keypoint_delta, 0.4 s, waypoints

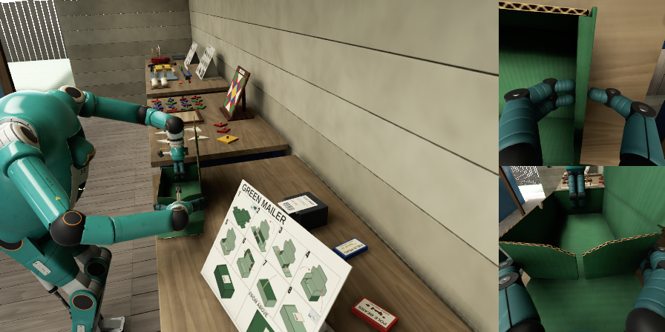R -276 687 1167, -14 31 94, 99 0 15, 126, tips 0 -93 133, 12 90 136, -12 88 136. L -318 693 1398, -1 100 1, -17 -1 99, 18, tips 0 18 129, 12 -17 131, -12 -18 131. Base. Camera 1500, -1 42 91, 100 3 0

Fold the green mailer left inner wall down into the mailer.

R500500500500500499500500499t500491492i500513492m500515491 L500451500500501507501501491t500505500i500495500m500496500 B500500500
